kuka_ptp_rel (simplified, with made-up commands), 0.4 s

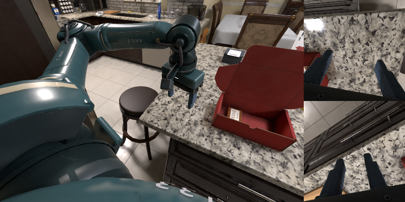R joints 120 57 -110 119 -82 82 -120, 423 -233 1060, 17 0 -98, 1 100 0, 32. L joints 102 62 -86 127 -86 94 -114, 383 230 1065, 18 0 -98, 0 100 0, 71. Torso joints 414. Base. Head 46 42. Camera 88 60 1349, 52 54 -67, 72 -69 0

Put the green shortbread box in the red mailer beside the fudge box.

R: PTP_REL {A1 -0.03, A2 -0.02, A3 -0.01, A4 -0.07, A5 0.00, A6 -0.02, A7 -0.05}
L: PTP_REL {A1 -0.02, A2 -0.05, A3 -0.02, A4 -0.07, A5 -0.01, A6 0.00, A7 -0.02}
SET_base({forward 16.3, left -69.2, turn_left 8.07})
